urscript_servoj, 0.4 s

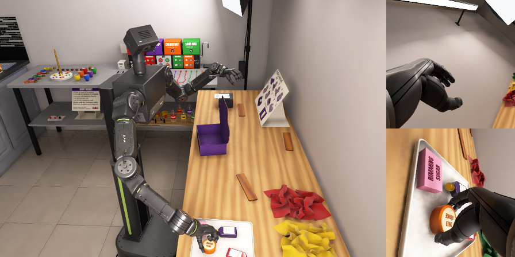R joints 24 54 -26 51 105 -52 -108, 518 -509 24, 33 -19 -93, 50 87 0, 52, tips 13 4 105, 20 69 106, 5 68 105, -8 34 54, -18 33 49. L joints 2 41 33 111 109 -59 -46, 481 350 381, 62 -53 -57, -43 38 -82, 32, tips 12 -18 104, 18 -61 105, 4 -62 105, -11 -62 102, -23 -64 91. Torso joints 857. Base. Camera 700 -1285 1037, -25 83 -51, 96 27 -3
servoj([0.4159, 0.9500, -0.4569, 0.8952, 1.8409, -0.9026, -1.8774]) # right
rq_move(90) # right
set_thumb([0.013, 0.004, 0.105]) # right
set_index([0.020, 0.069, 0.106]) # right
set_middle([0.005, 0.068, 0.105]) # right
set_ring([-0.008, 0.034, 0.054]) # right
set_little([-0.018, 0.033, 0.049]) # right
servoj([0.0338, 0.7236, 0.5680, 1.9294, 1.8966, -1.0329, -0.7947]) # left
rq_move(155) # left
set_thumb([0.012, -0.018, 0.104]) # left
set_index([0.018, -0.061, 0.105]) # left
set_middle([0.004, -0.062, 0.105]) # left
set_ring([-0.011, -0.062, 0.102]) # left
set_little([-0.023, -0.064, 0.091]) # left
set_torso([0.857])
set_base([0.000, 0.000, 0.0000])

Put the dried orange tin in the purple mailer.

servoj([0.3880, 1.0243, -0.4488, 1.0197, 1.8351, -0.9032, -1.7744]) # right
rq_move(137) # right
set_thumb([0.014, 0.018, 0.104]) # right
set_index([0.019, 0.062, 0.105]) # right
set_middle([0.005, 0.059, 0.103]) # right
set_ring([-0.008, 0.034, 0.051]) # right
set_little([-0.017, 0.033, 0.046]) # right
servoj([0.0329, 0.7234, 0.5692, 1.9302, 1.8970, -1.0333, -0.7943]) # left
set_thumb([0.012, -0.017, 0.104]) # left
set_middle([0.004, -0.061, 0.105]) # left
set_base([0.000, 0.000, -0.0001])
